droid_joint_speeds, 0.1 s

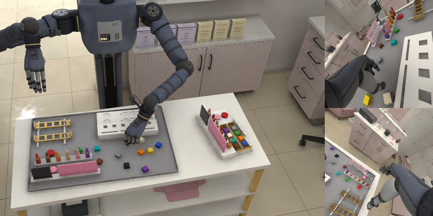R joints 91 66 -53 110 -102 98 -141, 502 -325 409, 0 0 -100, 100 0 0, 96, tips 15 -12 123, 21 106 124, 4 106 125, -13 107 122, -28 104 102. L joints 53 26 -65 83 60 -52 -5, 594 29 45, 3 -5 -100, -61 79 -5, 23, tips 15 -21 124, 15 -73 125, 6 -44 75, -10 -40 66, -21 -39 60. Torso joints 757. Base. Camera 1764 -155 1468, -68 19 -71, 22 97 5

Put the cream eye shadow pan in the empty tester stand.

[0.00, 0.00, 0.00, 0.00, 0.00, 0.00, 0.00, 0.00, 0.000, 0.000, 0.000, 0.000, 0.000, 0.000, 0.000, 0.000, 0.000, 0.000, 0.000, 0.000, 0.000, 0.000, 0.000, 0.01, 0.07, 0.03, 0.04, 0.15, -0.03, -0.10, 0.76, 0.000, 0.000, 0.000, 0.000, 0.000, 0.000, 0.000, 0.000, 0.000, 0.000, 0.000, 0.000, 0.000, 0.000, 0.000, 0.000, 0.000, 0.000, 0.00]
